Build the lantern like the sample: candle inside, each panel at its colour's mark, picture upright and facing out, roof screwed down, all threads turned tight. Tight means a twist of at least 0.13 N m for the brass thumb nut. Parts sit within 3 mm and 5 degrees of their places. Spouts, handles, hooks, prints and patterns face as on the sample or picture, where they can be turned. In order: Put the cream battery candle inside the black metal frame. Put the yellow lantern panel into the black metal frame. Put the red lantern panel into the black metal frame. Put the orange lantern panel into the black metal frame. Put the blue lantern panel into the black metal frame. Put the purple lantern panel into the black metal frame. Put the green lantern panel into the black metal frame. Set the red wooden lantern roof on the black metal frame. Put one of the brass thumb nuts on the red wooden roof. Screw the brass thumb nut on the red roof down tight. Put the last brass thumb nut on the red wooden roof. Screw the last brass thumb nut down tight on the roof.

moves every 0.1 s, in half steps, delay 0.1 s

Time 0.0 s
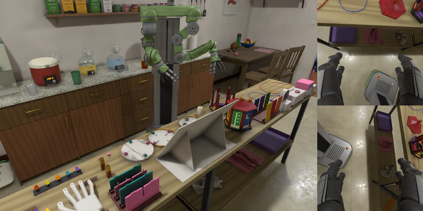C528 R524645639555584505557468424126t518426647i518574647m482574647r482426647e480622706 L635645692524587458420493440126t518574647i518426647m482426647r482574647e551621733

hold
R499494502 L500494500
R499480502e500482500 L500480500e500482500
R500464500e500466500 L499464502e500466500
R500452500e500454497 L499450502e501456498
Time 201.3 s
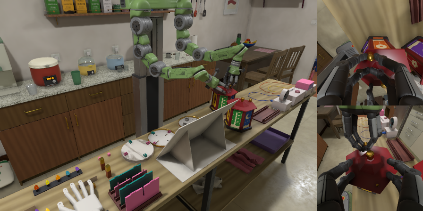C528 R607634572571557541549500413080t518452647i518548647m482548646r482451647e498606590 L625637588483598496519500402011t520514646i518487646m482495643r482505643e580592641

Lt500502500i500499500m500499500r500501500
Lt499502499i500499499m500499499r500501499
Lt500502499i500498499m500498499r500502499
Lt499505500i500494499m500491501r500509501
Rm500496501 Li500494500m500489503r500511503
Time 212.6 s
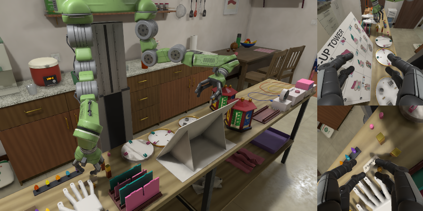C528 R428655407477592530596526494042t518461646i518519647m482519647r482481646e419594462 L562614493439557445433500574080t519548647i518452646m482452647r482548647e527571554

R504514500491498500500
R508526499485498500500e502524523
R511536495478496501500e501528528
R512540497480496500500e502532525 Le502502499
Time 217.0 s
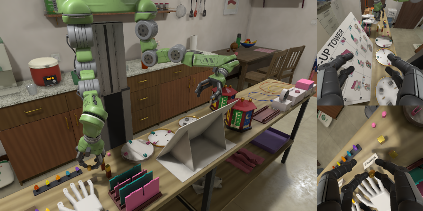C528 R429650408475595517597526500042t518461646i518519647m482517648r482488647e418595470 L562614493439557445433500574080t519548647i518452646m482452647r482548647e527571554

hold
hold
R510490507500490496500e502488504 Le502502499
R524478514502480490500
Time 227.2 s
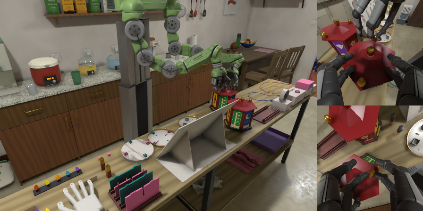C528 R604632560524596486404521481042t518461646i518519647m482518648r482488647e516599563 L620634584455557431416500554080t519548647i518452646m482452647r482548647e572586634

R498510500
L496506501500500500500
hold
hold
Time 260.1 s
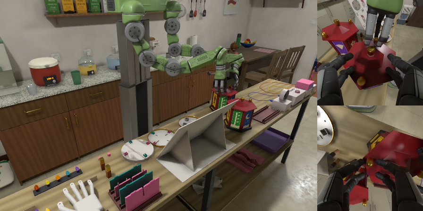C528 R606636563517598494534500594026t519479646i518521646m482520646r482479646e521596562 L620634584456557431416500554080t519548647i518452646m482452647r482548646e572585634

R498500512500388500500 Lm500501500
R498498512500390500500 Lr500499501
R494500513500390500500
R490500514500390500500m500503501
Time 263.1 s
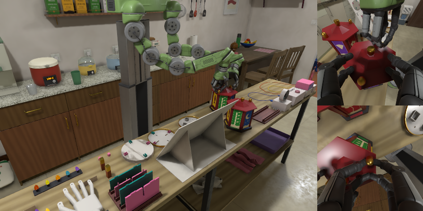C528 R601636569498598518400500491010t519486645i518512645m482504642r482494642e526593559 L620634583456557431416500554080t519548647i518452646m482452646r482548647e572585634

R511496492500610500500
R511496490500616498500t500525487i500465479r500526484
R508496487498618500500
R506496485498618500500 Lm500501501
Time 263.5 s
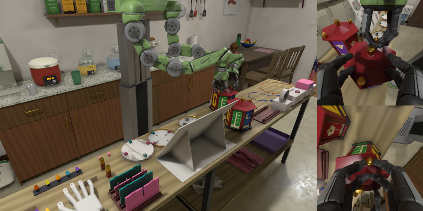C528 R605636568511598514422500563010t518486646i518512645m482504642r482494642e522595559 L620634583455557431416500554080t519548647i518452646m482452646r482548647e572585634

R503496483500618500500i500466479m500475484
R501496482500618500500 Lr500497500
R497496482500618500500t500524488i500467480m500476485r500525485e498496512
R494496485498618500500e504494512
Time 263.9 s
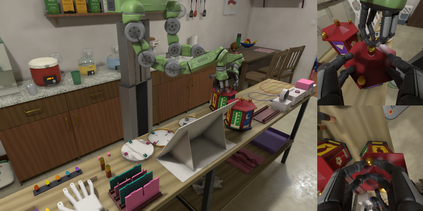C528 R606636565517598501495499600010t518487646i518512646m482504642r482494643e520595561 L620634583455557431416500554080t519548647i518452646m482453647r482549647e572585634

R492496485498618500500t500523488r500524485e512488512
R490496487500618500500i500467481m500477486r500524486
R486496490500618500500i499468481r500523486 Lm500500499
R485496494500616500500 Lm500499499
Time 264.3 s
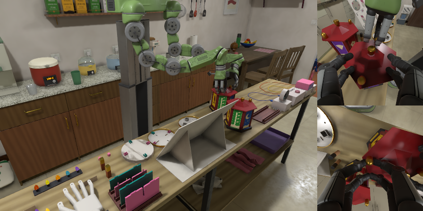C528 R605636561513598489564500577010t518487646i518512646m482504642r482494643e521593563 L620634583455557431416500554080t519548647i518452646m482453647r482549646e572585634

R485496496500618500500t501522489i499470482m500479487r500522487 Lr500496501
R486496500500616500500m500478487
R484496503502616500500i499470483
R487496506502618498500i499469483r500523487
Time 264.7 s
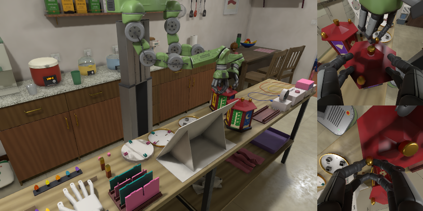C528 R602636560500598482600500503010t518486646i518512645m482504642r482494643e525586564 L620634584455557431416500554080t519548647i518452646m482452646r482547647e572585634

R487496510500618498500
R490496512500616500500i499470483e523460494 Lr500499500
R492498513502618500500e521464491 Le498508500
R494498515502618498500t501521490i499472485m500480489r500520489e514474488 Lm500501501e498510500
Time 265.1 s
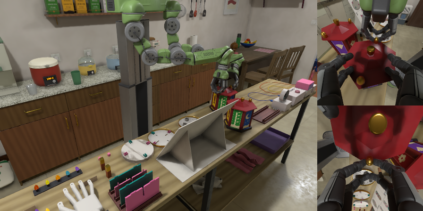C528 R598636561487598487569500428010t518486646i518512646m482504643r482494643e529577564 L620634584455557431416500554080t519548647i518452646m482451646r482546647e573585634

R498496514502614498500i499472485e508488489 Lr500500501
R500496514500606498500i498472485e504492489 Lm500502501r500501501e498510500
R500496512500592500500t501518492i498475487m500484491r500517491
R500496510502574500500t501519491i498474486m500482490r500518490e498498490 Lr500502500
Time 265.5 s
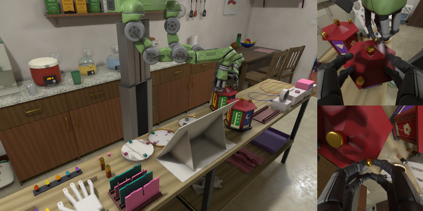C528 R597636565483598500495500400010t517486646i518512646m482504643r482494643e531573561 L620634584456557431416500554080t519548647i518452646m482451647r482546647e572586634

R501498506502550500500i498474487m500483491r500517491e499512494 Le500500500
R500498502500524498500t502519491i498474487
Rt502518492i498476488m500484492r500516492 Lm500502500r500503501
Rt502516493i497477489m500486493r500514493
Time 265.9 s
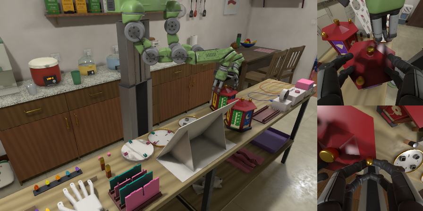C528 R598636566484598507459500409010t517486646i518512646m482504643r482494643e530574560 L620634584456557431416500554080t519548647i518452646m482451647r482546647e572586634

Ri497478489 Lr500504501
Rt502515493i497478489m500487493r500513493 Lm500502500r500504500
R500498500500500500500i497479490 Lr500505500
Rt501512495i497482492m500489495r500511495
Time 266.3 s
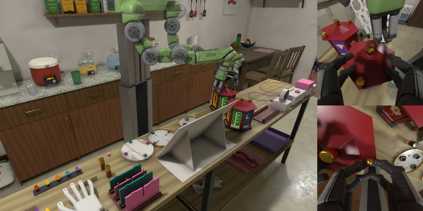C528 R598636566484598507458500409010t518487646i518512646m482504643r482493643e530574560 L620634584456557431416500554080t519548647i518452646m482452647r482546647e572586634

Rt500505498i499492497m500495498r500505498 Lr500506500
R500498500500498498500t500499500i500501500m500501500r500499500 Lm500501500
R498498500500492498500t500499500
R498498498500486500500t500498500i500501500m500502500r500499500 Lr500506500
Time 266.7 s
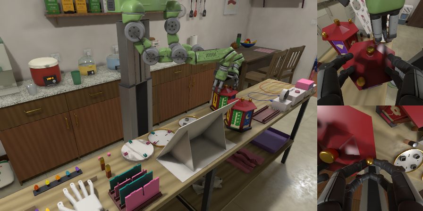C528 R598636566484598507458500409012t518486646i518514646m482505644r482492644e530574560 L620634583456557431416500554080t519548647i518452646m482453647r482546647e572586634

R497498496500468500500t500498500i500501500m500502500r500498500 Lr500506499
R497498492500448500500t500495500i500503500m500505500r500495500 Lr500507499
R496498490500428500500t500495500i500506500m500511502r500492502 Lm500499500
R498500490500418500500t501497500i500506499m500511502r500491502
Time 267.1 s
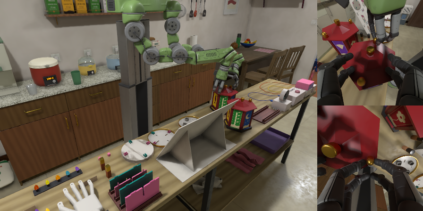C528 R598636565483598503479500402018t518483646i518517647m482508644r482490644e531574561 L620634583456557431416500554080t519548647i518452646m482453646r482548646e572586634

R498498490500424500500i500503500m500509502r500493502
R498498490500436500500r500495501 Lr500504500
R499500492500456500500m500503501 Lm500498500
R498500498500476500500
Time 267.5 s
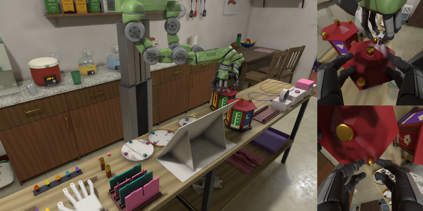C528 R598636563483598494532500405026t519479646i518522647m482519646r482481646e531577562 L620634584456557431416500554080t519548647i518452646m482453646r482549646e572586634

Re500508502 Lr500503500
R498500498500498500500 Lm500497500
R498500498m500501500 Lr500503501
Lr500503501
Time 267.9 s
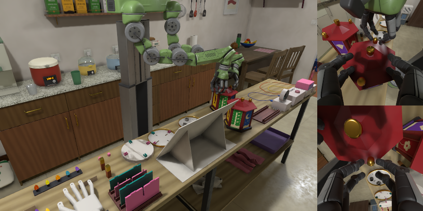C528 R598636563484598492543500410026t519479647i518521647m482520646r482480646e531578563 L620634584456557431416500554080t519548647i518452646m482453646r482549646e572586634

Lr500502501
hold
Lm500497500
Lm500497501
R500498498 Lr500502500
hold
Lm500497500r500501500
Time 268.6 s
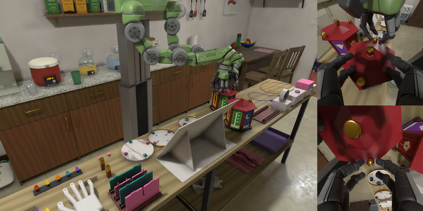C528 R599636563484598493542500409026t519479647i518521647m482521646r482480646e531578563 L620634584456557431416500554080t519548647i518452646m482453647r482549647e572586634

hold
R498500498 Lm500496500
Rt500501500i500498500m500499500r500501500
Rt500505500i500495500m500495500r500504500
Ri500495500
Rt500505500i500495500m500495500r500504500 Lr500501500
Rt500505500i500495500m500495500r500504500
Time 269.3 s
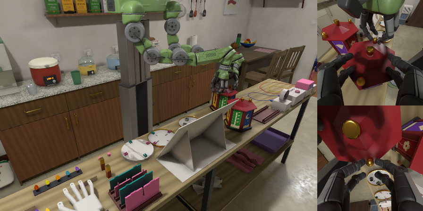C528 R599636562484598493542500409017t519484647i518517647m482517646r482483646e531578563 L620634584456557431416500554080t519548647i518452646m482452647r482548647e572586634

Rt499500500i500495500m500495500r500504500
Ri500500499m500495500r500504500 Lm500496499
Rt500499499i500500499r500504500 Lr500501500
Rt501511496i500484494m500488495r500512495
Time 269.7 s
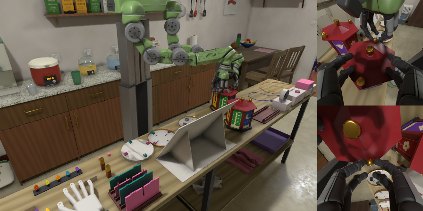C528 R599636562484598493542500409016t518484647i518516647m482512647r482487646e531578563 L620634584456557431416500554080t519548647i518452646m482452647r482548647e572586634

Rt501524489i500467483m500472483r500528484
Rt500533480i500455469m500461470r500538471 Lm500498500
R496498503500524498500t500533480i500455468
R495498507500556498500i500455468m500465474r500534475
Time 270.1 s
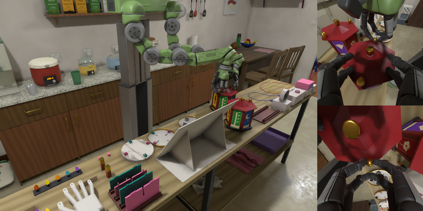C528 R599636563484598493541500409011t519487646i518514646m482504643r482495642e531578563 L620634584455557431416500554080t519548647i518452646m482451646r482549646e572586634

R493498509500576500500
R498496511502580500500e505480491 Lm500499501r500500501
R497496507502558500500e503492491
hold
